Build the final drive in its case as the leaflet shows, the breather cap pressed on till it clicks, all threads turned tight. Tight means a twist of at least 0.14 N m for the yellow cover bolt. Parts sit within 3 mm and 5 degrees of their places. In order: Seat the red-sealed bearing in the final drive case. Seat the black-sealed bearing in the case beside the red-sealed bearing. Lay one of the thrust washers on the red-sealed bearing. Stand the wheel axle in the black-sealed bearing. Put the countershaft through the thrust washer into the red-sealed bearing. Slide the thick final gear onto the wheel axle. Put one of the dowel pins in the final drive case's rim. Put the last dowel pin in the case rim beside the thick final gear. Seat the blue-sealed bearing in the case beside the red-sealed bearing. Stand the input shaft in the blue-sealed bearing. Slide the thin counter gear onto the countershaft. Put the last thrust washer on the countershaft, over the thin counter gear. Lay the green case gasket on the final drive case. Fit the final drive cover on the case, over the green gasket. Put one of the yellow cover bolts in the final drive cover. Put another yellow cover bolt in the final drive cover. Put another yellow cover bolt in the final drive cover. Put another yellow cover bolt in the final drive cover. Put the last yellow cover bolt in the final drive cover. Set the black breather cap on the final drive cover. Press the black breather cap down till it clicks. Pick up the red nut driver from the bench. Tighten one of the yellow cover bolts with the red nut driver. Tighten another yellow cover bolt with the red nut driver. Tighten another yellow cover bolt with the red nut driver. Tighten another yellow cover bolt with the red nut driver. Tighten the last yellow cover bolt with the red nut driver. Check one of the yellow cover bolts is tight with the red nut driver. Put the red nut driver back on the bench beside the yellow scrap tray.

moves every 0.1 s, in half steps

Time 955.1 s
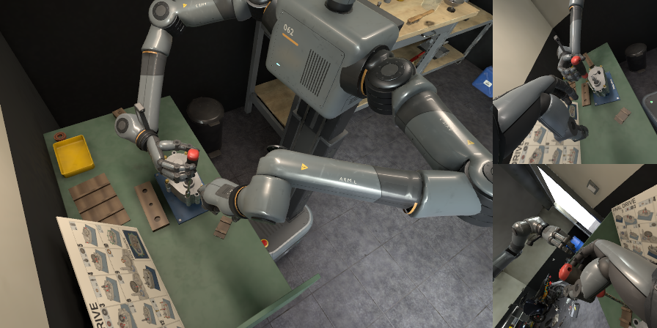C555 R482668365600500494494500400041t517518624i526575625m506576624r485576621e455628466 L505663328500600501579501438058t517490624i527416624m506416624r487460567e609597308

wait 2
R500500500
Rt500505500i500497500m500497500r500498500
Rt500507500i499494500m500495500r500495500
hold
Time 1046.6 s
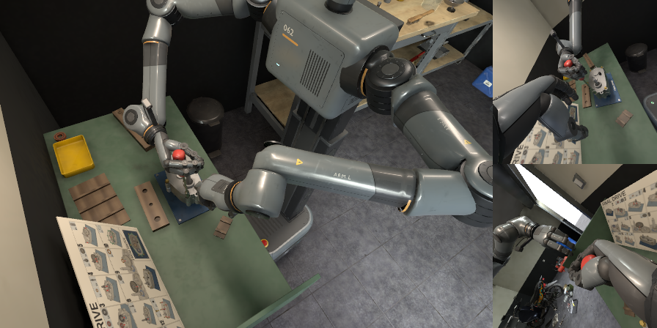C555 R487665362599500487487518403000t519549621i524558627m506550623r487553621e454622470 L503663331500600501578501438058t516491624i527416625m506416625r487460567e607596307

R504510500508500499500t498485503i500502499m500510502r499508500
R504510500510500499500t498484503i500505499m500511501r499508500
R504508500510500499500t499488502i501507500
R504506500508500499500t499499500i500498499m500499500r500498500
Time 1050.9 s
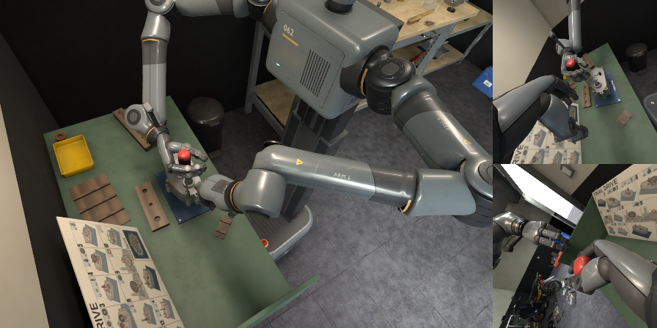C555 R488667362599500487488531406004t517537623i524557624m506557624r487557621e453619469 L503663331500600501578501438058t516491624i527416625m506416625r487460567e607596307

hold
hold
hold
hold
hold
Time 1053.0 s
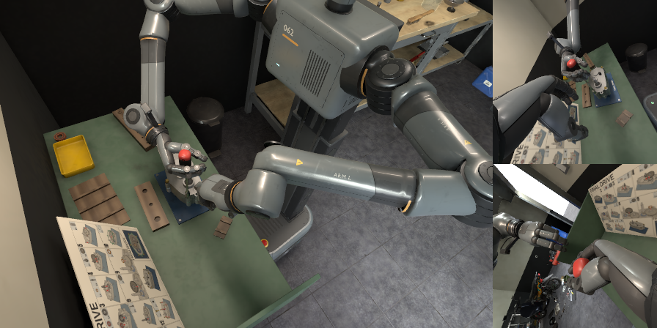C555 R488667362599500488489538408005t516535624i524557624m506557624r486558621e453617468 L503663330500600501579501438058t516491624i527416625m506416625r487460567e607596307

R500500502510500499500
R500500502508500501500
hold
hold
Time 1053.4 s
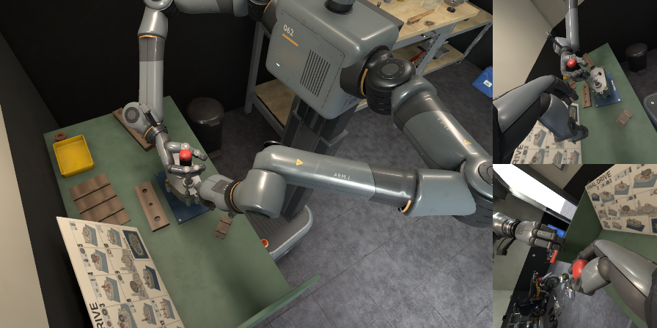C555 R488667362599501488489541410007t516534624i524557624m506557624r486559622e452616468 L503663331500600501579501438058t516491624i527416625m506416625r487460567e607596307

hold
hold
hold
hold
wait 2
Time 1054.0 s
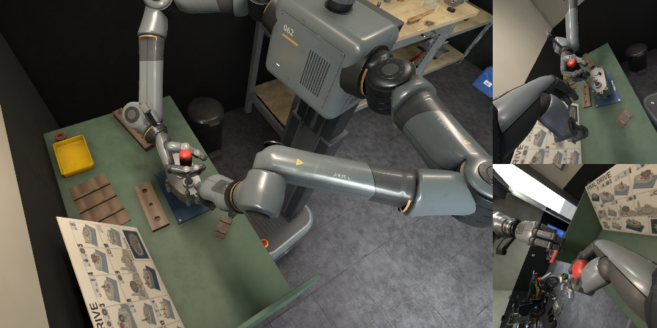C555 R488667362599501488488541410007t516533624i524557624m506557624r486559621e452615468 L503663331500600501578501438058t516491624i527416625m506416625r487460567e607596307

R496502500502514496500
R490502495502526496500
R492502495502534498500
R497500492502540498500
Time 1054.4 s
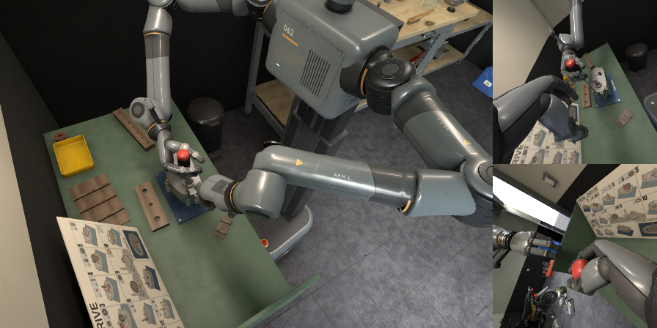C555 R486667360595501469471541414007t516534624i524557624m506557624r486558621e453617474 L503663331500600501578501438058t516491624i527416625m506416625r487460567e607596307

R497500490502546496500
R497500490500550496500
R499500492500548498500
R500500494502546496500
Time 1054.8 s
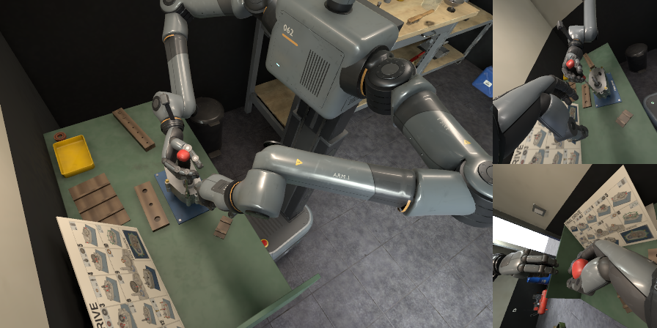C555 R484667357579501438443541428008t516533624i524557624m506557624r486559621e460630488 L503663331500600501578501438058t516491624i527416625m506416625r487460567e607596307

R499500492500548496500
R495500492500554496500
R488500493500556496500
R486500495498556494500
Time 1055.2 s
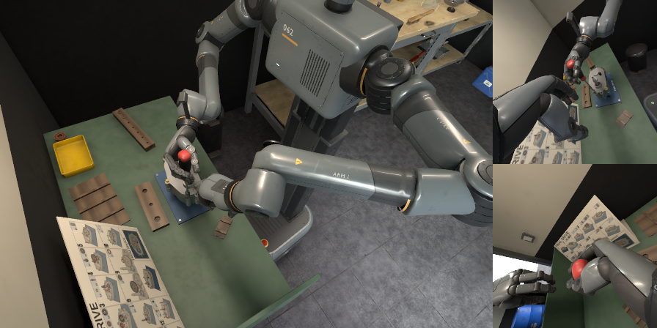C555 R481667354551502414421540454009t515532624i524557624m506557624r486560622e486660495 L503663331500600501578501438058t516491624i527416625m506416625r487460567e607596307

R488500495498554494500t502508498i500498499m500499500
R488502497498550494500t502513496i500496498m500498499
R490502497498542494500
R494502498498536494500t503513496i500496499m500498499
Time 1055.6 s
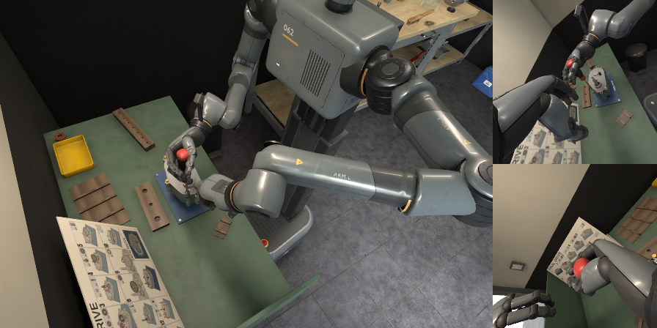C555 R478667353521501402410540482000t516538622i524554623m506555623r486562622e519677487 L503663331500600501578501438058t516491624i527416625m506416625r487460567e607596307

R496504498498526494500t502514496i500495499m500498499
R500504500499514492500t502514495i500495498m500497499
Rm500498499r501493499
Rt502507498i500497499
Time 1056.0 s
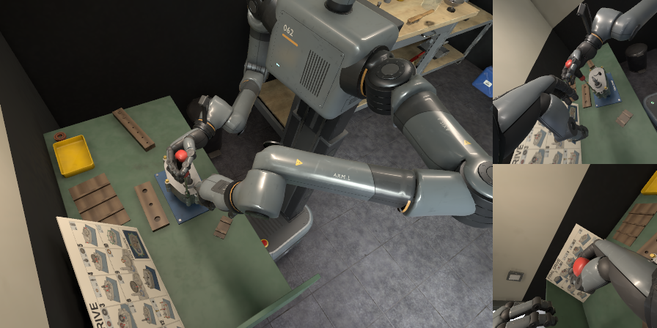C555 R477667353512500401408538489000t517546620i524556624m506553623r486563622e530679482 L503663331500600501578501438058t516491624i527416625m506416625r487460567e607596307

Rt501504499i500496499m500499499
Rt500501500r500495498
Rt499500501i499494498r501492498
R510500497t499499501i500495498m500503501
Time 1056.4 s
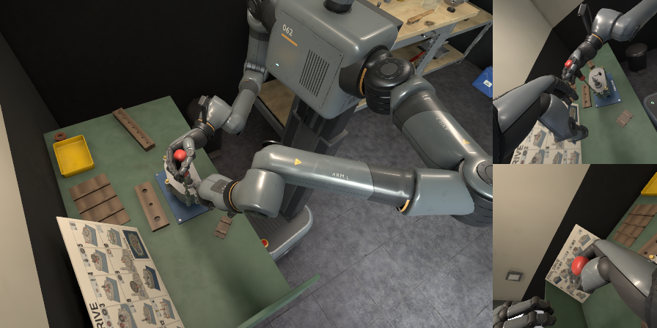C555 R477668353512501401408539489000t519545620i524556624m506551622r486562622e530679482 L503663331500600501578501438058t516491624i527416625m506416625r487460567e607596307

Rt499499501m500503501r500495499
Rt499499501i500497499
Rm500503501
R504500498501502490500
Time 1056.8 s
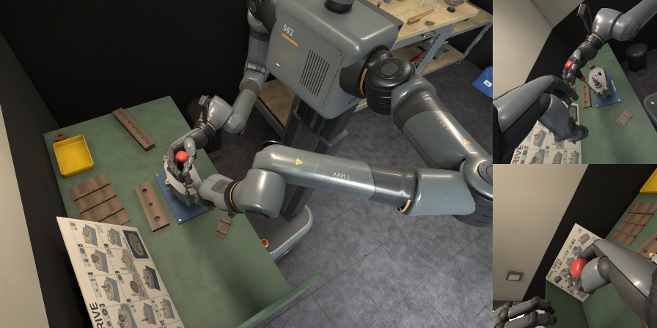C555 R477667353512500401409540489000t516540622i524553623m506555623r486561622e530679481 L503663331500600501579501438058t516491624i527416625m506416625r487460567e607596307

Rr501493499
Rt502502499i500501500r501492499
Rt502502500r500495499
Rr501493499
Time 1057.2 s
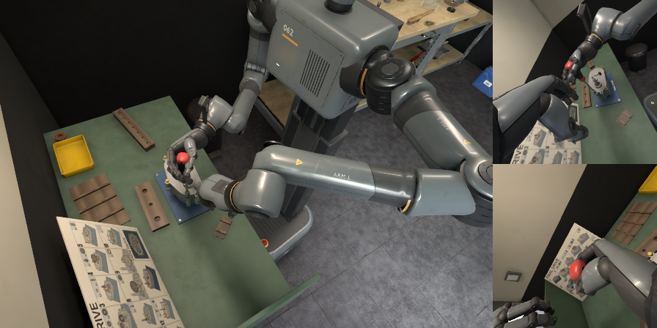C555 R477668353512501401409541489002t513536623i524554623m506555624r486558622e530679481 L503663331500600501579501438058t516491624i527416625m506416625r487460567e607596307

R502500500t504506499r500495499
Rt504508498i500499500
Rt504508498
hold
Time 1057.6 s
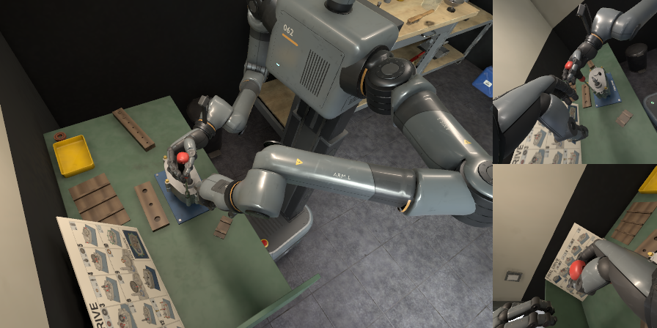C555 R477667353512501401409541489000t514538623i524553623m506555624r486558622e530679481 L503663331500600501578501438058t516491624i527416625m506416625r487460567e607596307

Rt503505499r500498499
Ri500501500
Rr500497499
Rt503504499r500497499
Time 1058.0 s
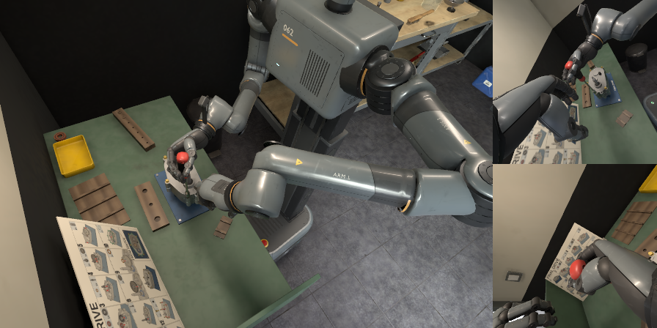C555 R477667353512500401409541489000t515538623i524554623m506555624r486559622e530679481 L503663331500600501579501438058t516491624i527416625m506416625r487460567e607596307

hold
hold
Rt502505499
Rt502507498i500499500r500497499
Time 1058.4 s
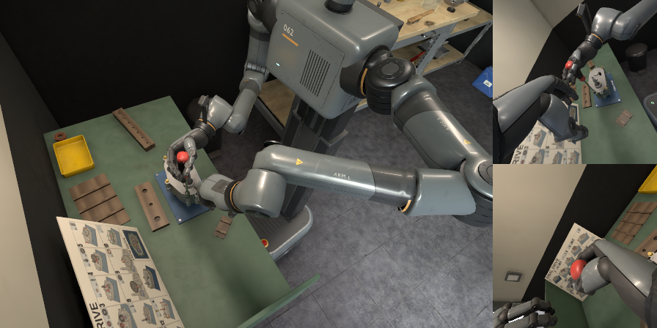C555 R477667353512501401409541489001t515537623i524554623m506555624r486559622e530679481 L503663331500600501578501438058t516491624i527416625m506416625r487460567e607596307

hold
hold
Rr500498499
hold
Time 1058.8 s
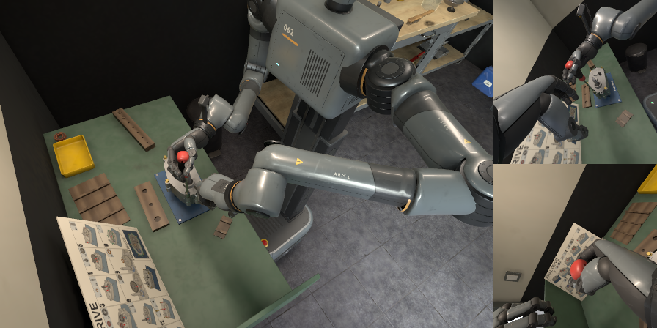C555 R477667353512502401410541490000t514538622i524553623m506555624r486560621e530679481 L503663331500600501578501438058t516491624i527416625m506416625r487460567e607596307

hold
Rr500499500
hold
hold
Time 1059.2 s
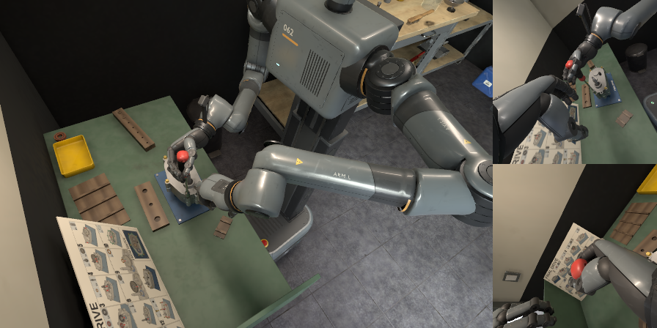C555 R477668353512502401410542490000t514538622i524553623m506555624r486562622e530679481 L503663331500600501578501438058t516491624i527416625m506416625r487460567e607596307

hold
Rr500497499
Rt503507499
Ri500499500r500497499
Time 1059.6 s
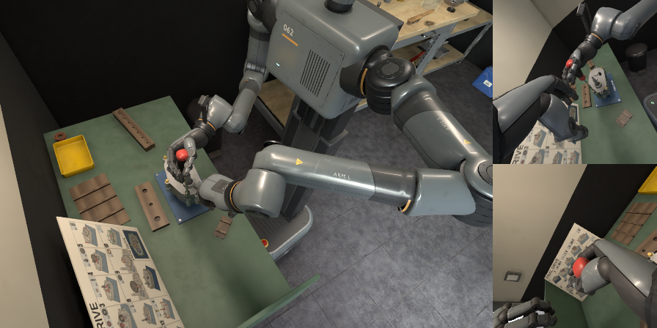C555 R477667353512502401409541490000t516539623i524553623m506555624r486563621e530679481 L503663331500600501578501438058t516491624i527416625m506416625r487460567e607596307

Rr500498499
hold
Rt502505499i500501500r500499500
Rt501503499i500502500r500499500
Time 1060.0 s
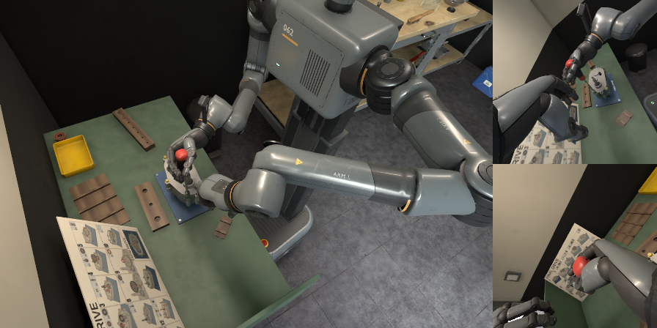C555 R477667353512502401409541490000t516538623i524553623m506555624r486565621e530679481 L503663331500600501578501438058t516491624i527416625m506416625r487460567e607596307

Rt501502500i500503501m500501501r500499500
Rt501501500
Rt502502500
Rr500499500
